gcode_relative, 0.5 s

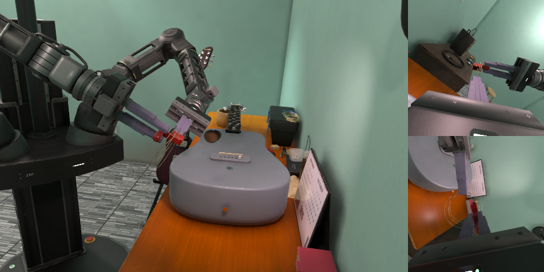R 569 139 1036, 59 64 -49, 30 39 87, 13. L 527 203 1001, 67 -73 -13, -59 -64 49, 0. Camera 1132 -165 1265, -75 56 -34, 58 81 4

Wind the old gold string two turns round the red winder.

T1 G91 G1 X-0.5 Y0.1 Z-0.1 A-5.3 B-5.4 C4.3 S0.0
T2 G91 G1 X7.9 Y-9.6 Z-3.0 A0.0 B0.0 C0.0 S0.1
